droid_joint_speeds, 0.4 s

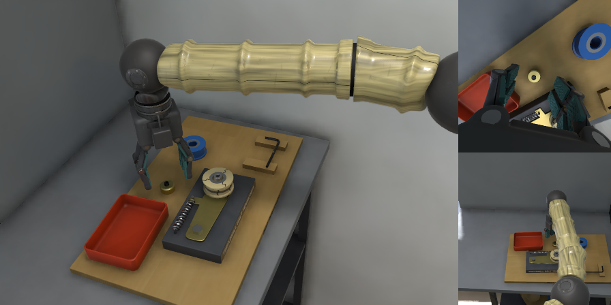R joints 101 -9 79 54 -74 -86 -123, 825 308 68, 0 0 -100, 10 -100 0, 67. Torso joints 482. Camera 142 322 660, 75 -16 -64, -24 -97 -5

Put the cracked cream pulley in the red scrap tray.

[0.18, 0.39, 0.09, 0.64, 0.04, -0.04, -0.14, 0.30, 0.000]
